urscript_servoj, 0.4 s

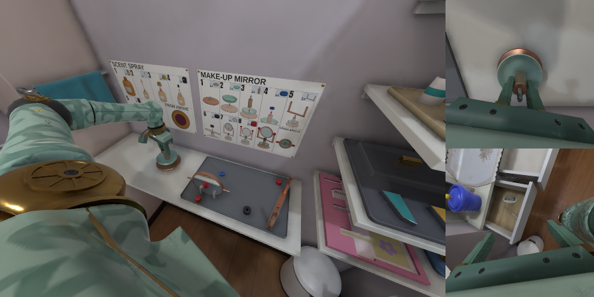R joints 109 21 -147 134 103 -88 86, 262 -271 953, -4 -54 -84, -75 57 -33, 110. L joints 61 94 -80 86 116 -79 -159, 318 620 974, 1 0 -100, -11 99 0, 25. Torso joints 411. Base. Head 42 41. Camera 106 56 1457, 56 51 -65, 67 -74 0
servoj([1.8975, 0.3750, -2.5594, 2.3361, 1.8016, -1.5382, 1.5068]) # right
rq_move(0) # right
servoj([1.0619, 1.6342, -1.3902, 1.5070, 2.0279, -1.3827, -2.7711]) # left
rq_move(196) # left
set_torso([0.411])
set_base([0.000, 0.000, 0.0000])
set_head([0.7324, 0.7126])

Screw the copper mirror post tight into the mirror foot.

servoj([1.0211, 1.6370, -1.3540, 1.5132, 2.0254, -1.3803, -2.0908]) # left
rq_move(171) # left
set_base([0.000, 0.000, 0.0001])
set_head([0.7322, 0.7097])
